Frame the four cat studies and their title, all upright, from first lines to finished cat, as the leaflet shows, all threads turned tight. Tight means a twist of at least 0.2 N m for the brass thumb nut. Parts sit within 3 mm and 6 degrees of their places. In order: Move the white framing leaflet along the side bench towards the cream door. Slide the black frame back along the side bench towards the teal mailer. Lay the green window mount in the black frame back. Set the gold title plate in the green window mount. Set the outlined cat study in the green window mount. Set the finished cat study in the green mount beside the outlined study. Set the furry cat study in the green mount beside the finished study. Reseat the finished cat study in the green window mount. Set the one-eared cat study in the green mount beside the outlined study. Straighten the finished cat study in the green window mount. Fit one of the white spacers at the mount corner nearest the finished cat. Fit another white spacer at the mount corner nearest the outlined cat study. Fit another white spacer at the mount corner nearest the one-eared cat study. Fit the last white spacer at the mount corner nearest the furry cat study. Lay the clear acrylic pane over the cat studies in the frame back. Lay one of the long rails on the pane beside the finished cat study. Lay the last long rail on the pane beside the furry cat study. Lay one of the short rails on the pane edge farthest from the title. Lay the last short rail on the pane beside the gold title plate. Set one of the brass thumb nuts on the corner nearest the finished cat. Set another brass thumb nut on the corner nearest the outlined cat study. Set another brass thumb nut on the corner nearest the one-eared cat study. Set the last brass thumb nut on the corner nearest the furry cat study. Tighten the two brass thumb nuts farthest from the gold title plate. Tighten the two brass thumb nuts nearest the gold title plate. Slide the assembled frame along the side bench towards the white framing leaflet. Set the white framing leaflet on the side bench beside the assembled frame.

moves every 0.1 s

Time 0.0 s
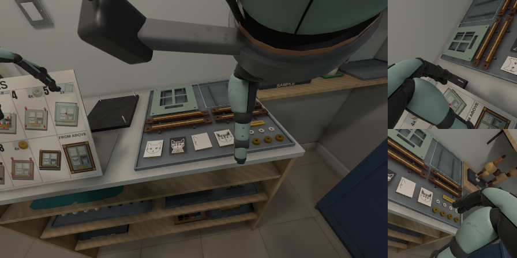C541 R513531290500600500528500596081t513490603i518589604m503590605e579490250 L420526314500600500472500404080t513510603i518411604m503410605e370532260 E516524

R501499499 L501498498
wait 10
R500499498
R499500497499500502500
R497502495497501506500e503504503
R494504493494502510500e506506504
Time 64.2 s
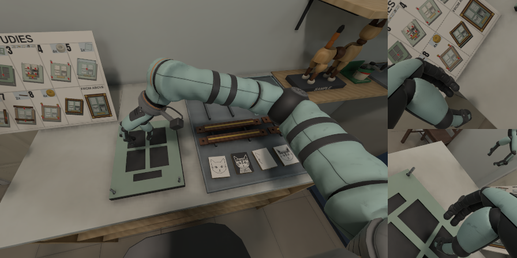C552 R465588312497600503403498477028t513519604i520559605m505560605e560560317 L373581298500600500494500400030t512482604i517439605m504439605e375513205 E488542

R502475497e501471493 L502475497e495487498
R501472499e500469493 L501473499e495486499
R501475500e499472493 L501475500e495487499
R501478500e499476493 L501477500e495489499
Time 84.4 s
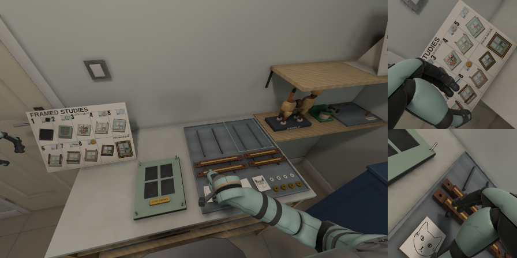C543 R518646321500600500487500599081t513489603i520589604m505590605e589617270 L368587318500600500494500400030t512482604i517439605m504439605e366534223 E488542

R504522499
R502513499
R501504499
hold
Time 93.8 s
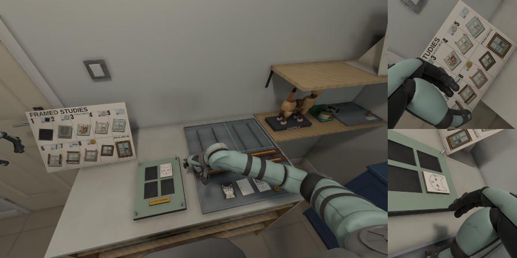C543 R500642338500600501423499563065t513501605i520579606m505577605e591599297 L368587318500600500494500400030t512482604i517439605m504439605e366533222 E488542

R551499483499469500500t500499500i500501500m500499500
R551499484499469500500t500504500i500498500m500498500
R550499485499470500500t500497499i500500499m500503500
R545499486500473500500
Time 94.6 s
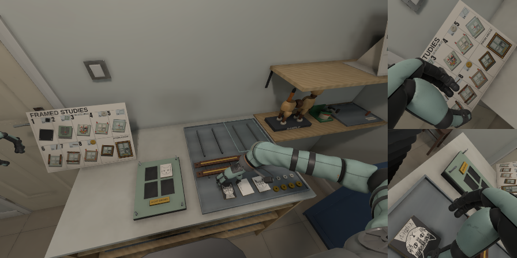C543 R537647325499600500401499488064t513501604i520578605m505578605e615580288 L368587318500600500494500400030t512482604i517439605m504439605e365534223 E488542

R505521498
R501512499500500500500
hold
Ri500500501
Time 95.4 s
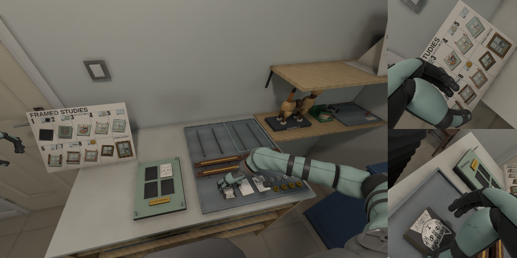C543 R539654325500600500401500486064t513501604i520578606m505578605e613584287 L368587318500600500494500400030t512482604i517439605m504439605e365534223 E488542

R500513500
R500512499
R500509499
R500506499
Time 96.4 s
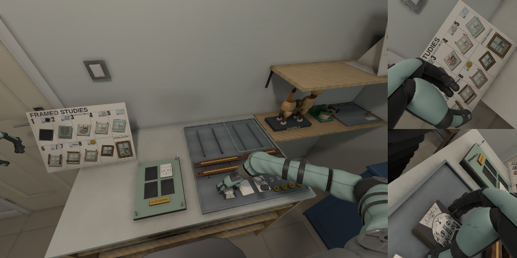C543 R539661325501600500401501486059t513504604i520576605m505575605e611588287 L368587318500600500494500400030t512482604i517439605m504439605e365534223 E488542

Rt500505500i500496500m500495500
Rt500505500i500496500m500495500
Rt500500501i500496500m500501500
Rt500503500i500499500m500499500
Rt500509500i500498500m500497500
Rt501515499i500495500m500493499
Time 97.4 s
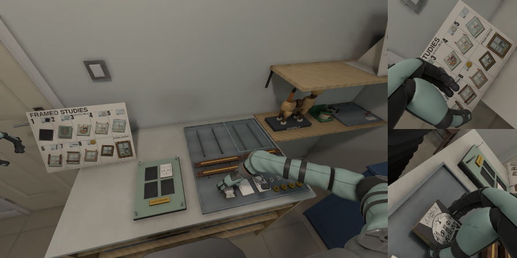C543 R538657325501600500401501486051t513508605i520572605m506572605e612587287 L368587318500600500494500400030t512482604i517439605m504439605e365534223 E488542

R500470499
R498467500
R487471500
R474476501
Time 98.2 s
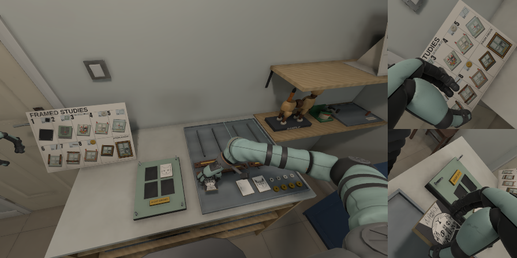C543 R514643326501600500401501485051t513508605i520572605m506572605e602585299 L368587318500600500494500400030t512482604i517439605m504439605e366534222 E488542

R451498501500499501500
R451498500
R451498501501499500500
R451498502
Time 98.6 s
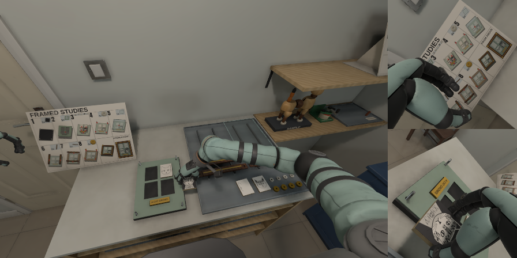C543 R492643327501600500401501483051t513508605i520572605m506572605e584590308 L368587318500600500494500400030t512482604i517439605m504439605e366534222 E488542

R451498502500499501500
R453500501500499501500
R462509501
R474518500
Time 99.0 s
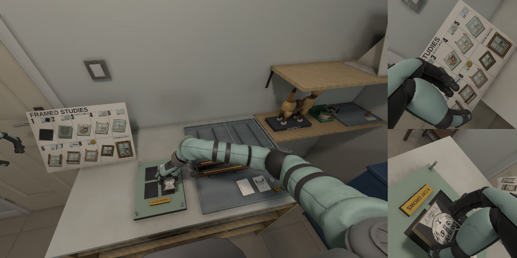C543 R473646328501600499402501482051t513508605i520572605m506572605e566592313 L368588318500600500494500400030t512482604i517439605m504439605e366534222 E488542

R487522500
R498521500
R502512499
R502503499
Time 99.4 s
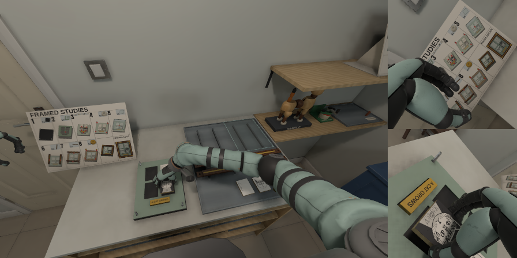C543 R471653328501600500402501482051t513508605i520572605m506572605e560596310 L368587318500600500494500400030t512482604i517439605m504439605e366533222 E488542

hold
hold
R502504499500499500500
R502509499500498500500
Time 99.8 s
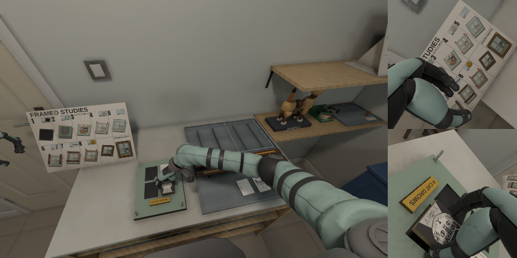C543 R471655328501600500402501481051t513508605i520572605m506572605e560597310 L368587318500600500494500400030t512482604i517439605m504439605e366534222 E488542

R502509500
R502507500
hold
Rt500514498
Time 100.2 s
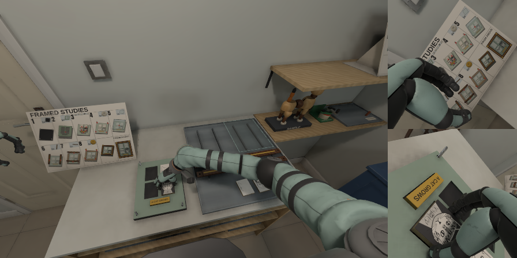C543 R471657329500600500402500481051t513508605i520572605m505571605e559598309 L368587318500600500494500400030t512482604i517439605m504439605e366534222 E488542

hold
hold
Rt500507500i500497500m500497500
Rt500500501i500501500m500500501
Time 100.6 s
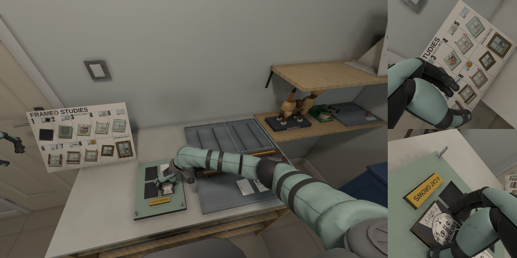C543 R471657329500600500402500481051t513507604i520572605m505571605e559598309 L368587318500600500494500400030t512482604i517439605m504439605e366534223 E488542

Rt500499500m500501500
Rt500499500i500502500m500502500
Rt500499500i500503500m500503500
Rt500498500i500504500m500504500
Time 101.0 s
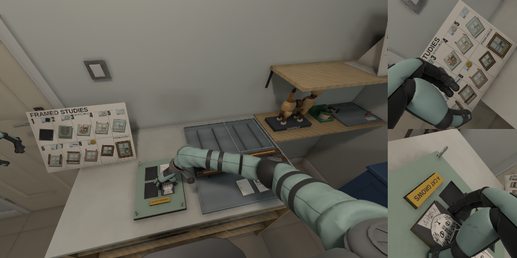C543 R471657329500600500402500481056t513504605i520573606m505572605e559598309 L368587318500600500494500400030t512482604i517439605m504439605e366534223 E488542

Rt500496500i500506500m500507500
R501500499i500507500m500507501
Rm500506501
Rt500499500m500506501
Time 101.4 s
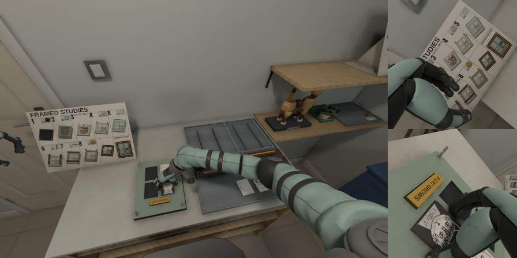C543 R471657329500600500402500481064t513501605i520580606m505576605e559598309 L368587318500600500494500400030t512482604i517439605m504439605e366534223 E488542

R501494499i500499500
R501484499i500498500
R502473500i500498500m500499500
R506467500m500497500
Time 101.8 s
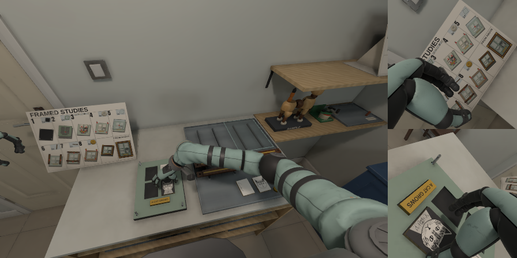C543 R472650329501600500402501481066t513501605i520578606m505580606e561595311 L368587318500600500494500400030t512482604i517439605m504439605e366534222 E488542

R517471500500499500500i500499500
R533481500
R545489501
R551495501
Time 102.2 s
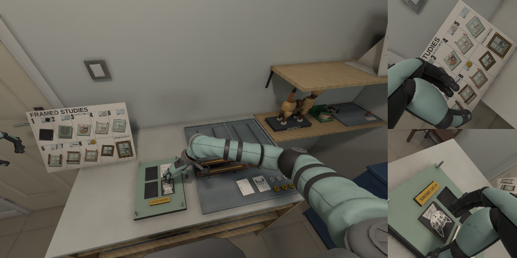C543 R484643329501600500402501480065t513501605i520578606m505578606e574590312 L369587318500600500494500400030t512482604i517439605m504439605e366534222 E488542

R552499502500499500500
R552500502
R552500501499499500500
R552499501499499500500
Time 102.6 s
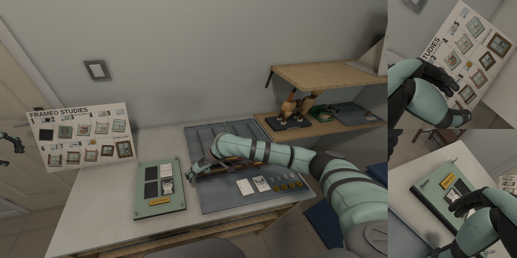C543 R509642330500600500402500479065t513501605i520578606m505578606e592587305 L368587318500600500494500400030t512482604i517439605m504439605e366534222 E488542

R552499502500499500500
R551500502
R551500501500499500500
R552499501
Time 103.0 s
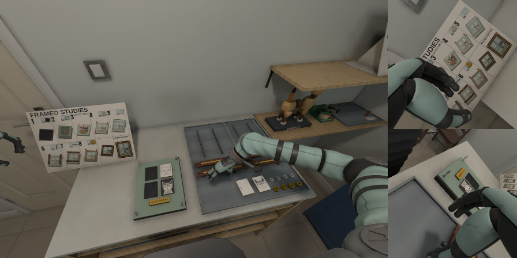C543 R528642331500600501403500478065t513501605i520578606m505578606e607581296 L368587318500600500494500400030t512482604i517439605m504439605e366534222 E488542

R552499501
R551499502
R551499502500499499500
R551499502
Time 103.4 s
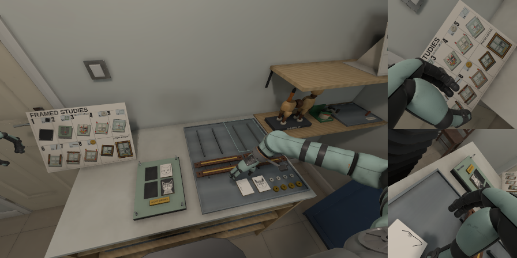C543 R553642331500600501403500477065t513501605i520578606m505578606e617575287 L368587318500600500494500400030t512482604i517439605m504439605e365534223 E488542

R550499501500499500500
R550499501
R545505501
R536514501
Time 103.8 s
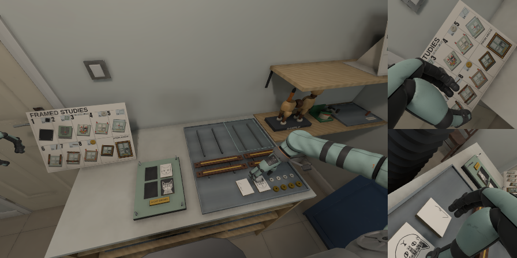C543 R574644332499600501403499476065t513501605i520578606m505578606e622570281 L368587318500600500494500400030t512482604i517439605m504439605e365534223 E488542

R523520501
R510523500500499499500
R502517499
R499507499
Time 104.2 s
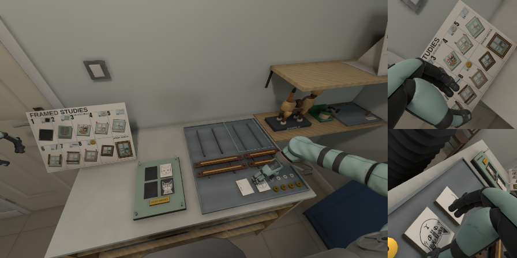C543 R578653332500600500403500475065t513501605i520578606m505578606e621576280 L368587318500600500494500400030t512482604i517439605m504439605e365534223 E488542

hold
R500498498
hold
R500502499
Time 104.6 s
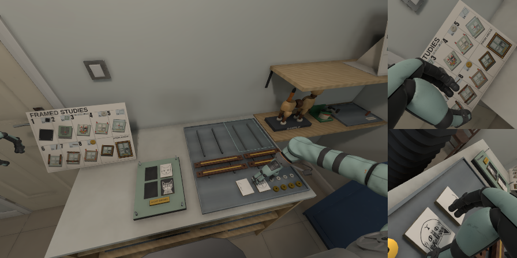C543 R578653332500600500403500475065t513501605i520578606m505578606e621576280 L368587318500600500494500400030t512482604i517439605m504439605e365534223 E488542

R500508499499501500500
R500512499
R499512499
R500510498
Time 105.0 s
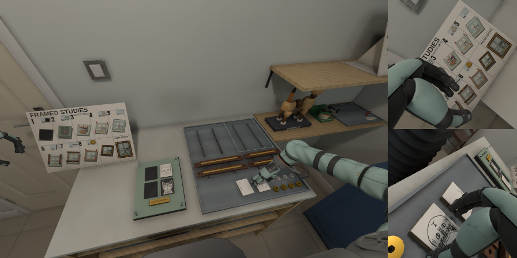C543 R578658332500600499403500476065t513501605i520578606m505578606e619579281 L368587318500600500494500400030t512482604i517439605m504439605e365534223 E488542

R500507498
R500504499
hold
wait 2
R501499499
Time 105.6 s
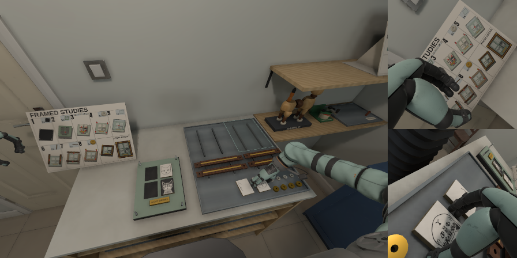C543 R578660332500600499403500476065t513501605i520578606m505578606e618581281 L368587318500600500494500400030t512482604i517439605m504439605e365534223 E488542

Rt500502500i500498500m500498500
R500499499t500505500i500496500m500496500
Rm500496500
Rt500505500i500496500m500495500
Rt500504500i500496500m500495500
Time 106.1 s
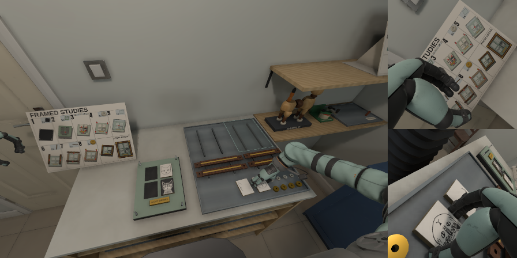C543 R578661332500600499403500476056t513505605i520574606m505574606e618581281 L368587318500600500494500400030t512482604i517439605m504439605e365534223 E488542

Rt500504500i500496500m500495500
Rt500499500i500501500m500500499
Rt500505500i500499500m500498499
Rt500511500i500497500m500496499
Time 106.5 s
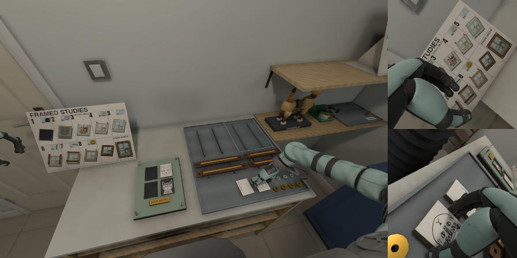C543 R578661332500600499403500476054t513506605i520572606m505572605e618581281 L368587318500600500494500400030t512482604i517439605m504439605e365534223 E488542

Rt501515499i500494500m500493499
R500497499
R500487499t501513499i500493500m500492499
R500475499t500513499i499492500
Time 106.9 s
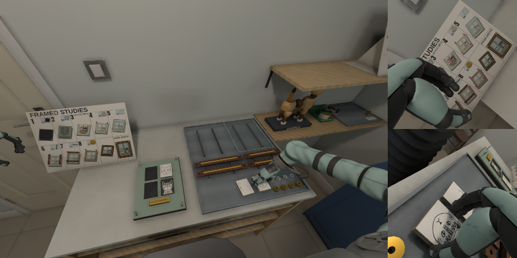C543 R578657332500600500403500476051t513508605i520572606m506572605e619580280 L368587318500600500494500400030t512482604i517439605m504439605e365534222 E488542

R500467499
R496465499
R481471498
R465479497500501500500
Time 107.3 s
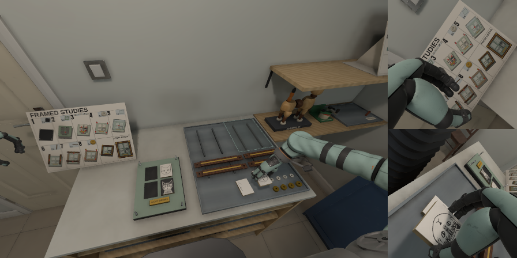C543 R574645332500600500403500476051t513508605i520572606m506572605e622572280 L368587318500600500494500400030t512482604i517439605m504439605e365534223 E488542

R454489497 L500499499
R448496496
R446498495
R446498495500501501500
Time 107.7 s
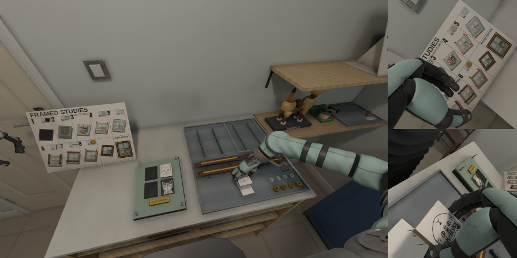C543 R549643330501600500403501477051t513508605i520572606m506572605e618575286 L368587318500600500494500400030t512482604i517439605m504439605e365534223 E488542

R447498496e480513521
R447498495
R446498495500501501500
R446498496
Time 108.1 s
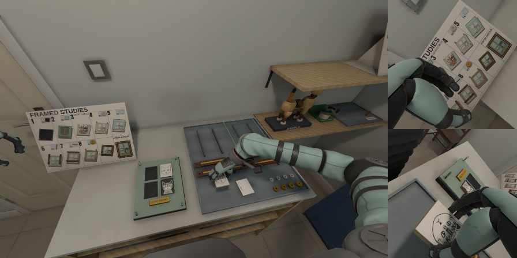C543 R525642329500600499402500479051t513508605i520572606m506572605e607582296 L368587318500600500494500400030t512482604i517439605m504439605e366534222 E488542

R447499496
R447499495501501500500
R447498495
R447498495
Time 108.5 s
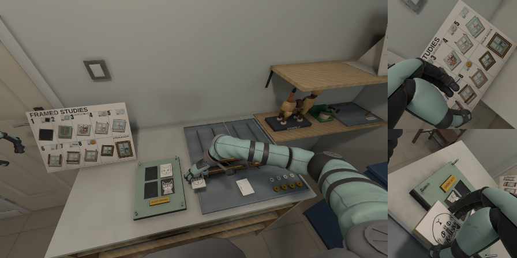C543 R504643328501600500402501479051t513508605i520572606m506572605e592588306 L368587318500600500494500400030t512482604i517439605m504439605e366534222 E488542

R447498496500501501500
R447498496
R448499495
R448498496
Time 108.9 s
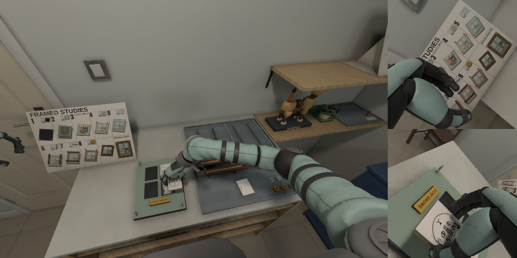C543 R478643326500600499402500480051t513508605i520572606m506572605e572591312 L368587318500600500494500400030t512482604i517439605m504439605e366533222 E488542

R447498496501501500500
R449500496
R457508496500501501500
R467516497
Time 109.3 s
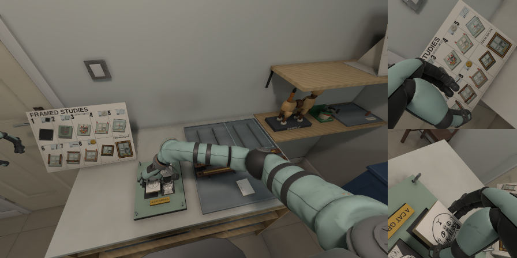C543 R457645325501600499402501481051t513508605i520572606m506572605e551592313 L369587318500600500494500400030t512482604i517439605m504439605e366533222 E488542

R482521498
R496522499
R502514500
hold
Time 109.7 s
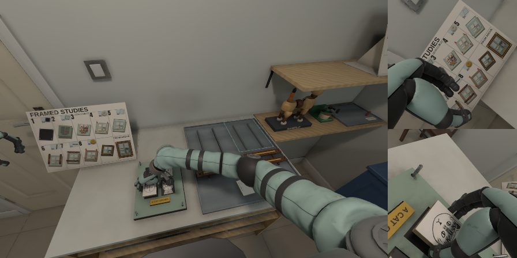C543 R453653325500600499402500481051t513508605i520572606m506572605e544595310 L369587318500600500494500400030t512482604i517439605m504439605e366533222 E488542

hold
hold
R502504500
R503509500
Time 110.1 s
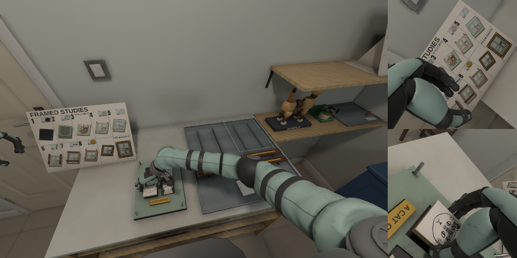C543 R453654325500600499402500481051t513508605i520572606m506572605e544596309 L369587318500600500494500400030t512482604i517439605m504439605e366533222 E488542

R503509499
R502506499
R501503499
hold
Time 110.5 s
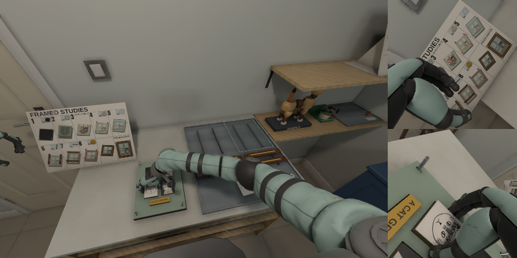C543 R454657325500600499402500481051t513508605i520571606m505571605e543597308 L369587318500600500494500400030t512482604i517439605m504439605e366533222 E488542

hold
Rt500507500i500497500m500496500
Rt501500500i501500500m500499500
Rt500499500i500501500m500501500
Rt500499500i500502500m500502500
Rt500499500i500503500m500503500
Rt500498500i500504500m500504500
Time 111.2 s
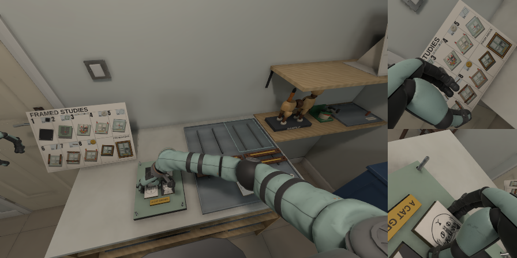C543 R454657325500600499402500481055t513505605i520573606m505573605e543597308 L369587318500600500494500400030t512482604i517439605m504439605e366533222 E488542

Rt500497500i500505500m500505500
Rm500505500
Rt500497500i499503500
Rt500499500
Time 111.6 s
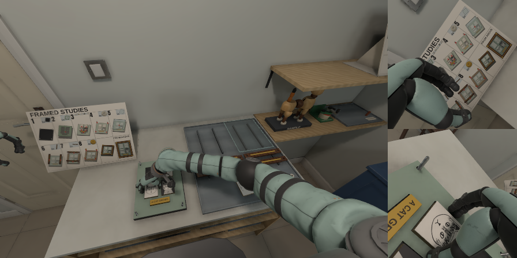C543 R454657325500600499402500481061t513503605i520577606m505576605e543597308 L369587318500600500494500400030t512482604i517439605m504439605e366533222 E488542

R502493499i500499500
R502482499i501500500
R503472500t500503500m500498500
R506467501t500508500i500498500m500494500
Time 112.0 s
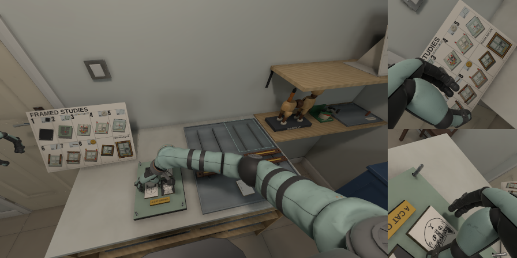C543 R454653325500600500402500481063t513502605i520578606m505578605e546595310 L369587318500600500494500400030t512482604i517439605m504439605e366533222 E488542

R513471502t500501500i500501500m500499501
R525482504500501500500t500497500i500499500
R534492506m500502500
R536501507
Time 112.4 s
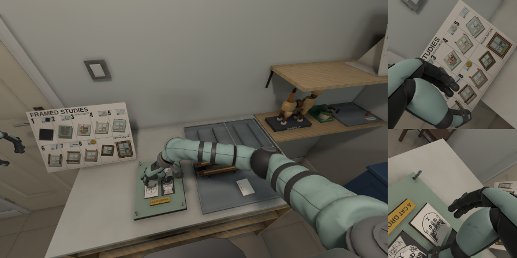C543 R464643327500600500402500483061t513503605i520577606m505576606e556592314 L369587318500600500494500400030t512482604i517439605m504439605e366533222 E488542

R528509505500499500500
R515517502
R505516500
R501508499
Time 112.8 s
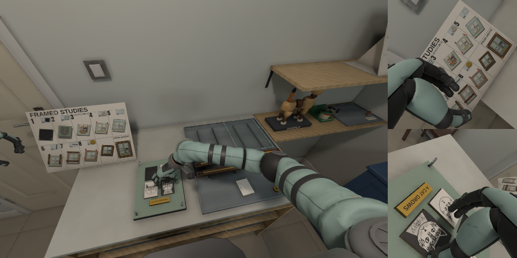C543 R471649329500600500402500482062t513502605i520577606m505576605e561594311 L368587318500600500494500400030t512482604i517439605m504439605e366533222 E488542

R501501499
hold
hold
R502505500i500501500m500499500
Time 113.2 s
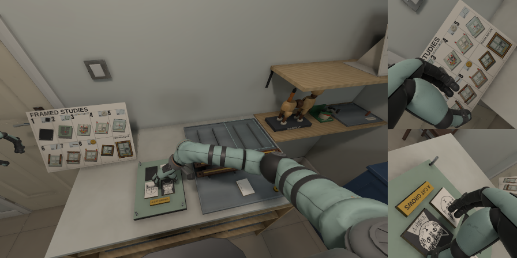C543 R471650329500600500402500482062t513502605i520577606m505576605e562595311 L369587318500600500494500400030t512482604i517439605m504439605e366533222 E488542

R502511500t500505500i500499500m500497500
R502513499t500501500i500501500m500499500
R502513499t500505500i500498500m500497500
R501510499t500499500i500499500m500501500
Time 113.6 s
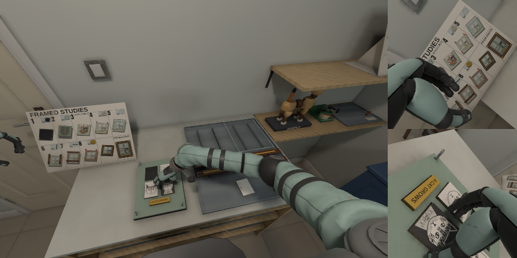C543 R472655329500600500402500482059t513504605i520577606m505575605e561597309 L368587318500600500494500400030t512482604i517439605m504439605e366533222 E488542

R501506499
R501502499
hold
hold
Rt500503500i500497500m500495501
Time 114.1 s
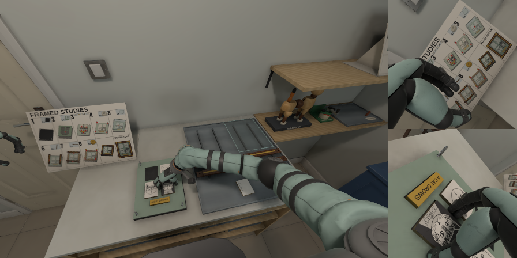C543 R472657329500600500402500482059t513504605i520576606m505575605e560598309 L368587318500600500494500400030t512482604i517439605m504439605e366533222 E488542

hold
Rt500503500i500497500m500495500
R502500500t500503500i500497500m500495500
Rt500499500i500497500m500498500
Ri500501500m500500499
Rt500504500i500499500m500497500
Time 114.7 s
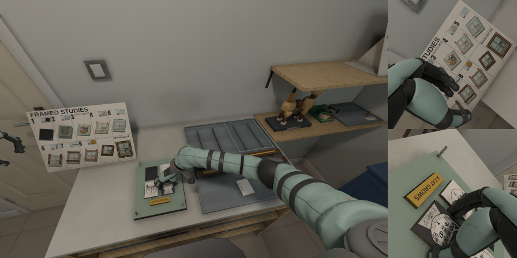C543 R472657329500600500402500482053t513507605i520573606m506573605e560598309 L369587318500600500494500400030t512482604i517439605m504439605e366534222 E488542

Rt500510500i500497500m500494500
Rt500514499i499494500m500492499
hold
R501497499t501513499i499493500m499491499
R501493499
R501489499
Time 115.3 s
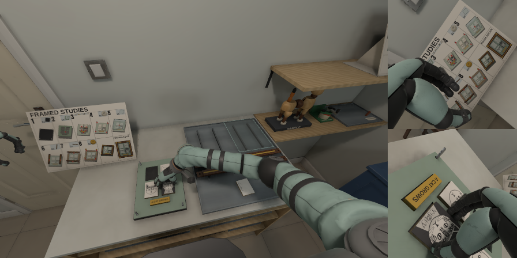C543 R472656329500600500402500482045t513512605i519570606m505569605e560598309 L369587318500600500494500400030t512482604i517439605m504439605e366534222 E488542

R501489499t500512498i500493499m500491499
R500491499t500513498i500493499
hold
Rt501515498
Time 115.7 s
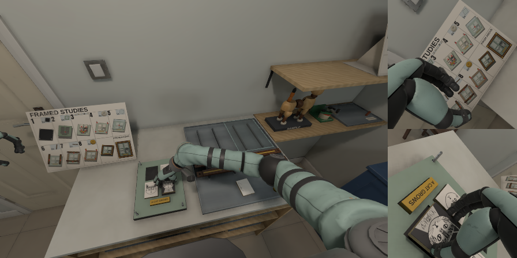C543 R471653329500600500402500482045t512511605i520568605m505568605e561596310 L368587318500600500494500400030t512482604i517439605m504439605e366533222 E488542

hold
hold
R500503498
R499507498
R499507498
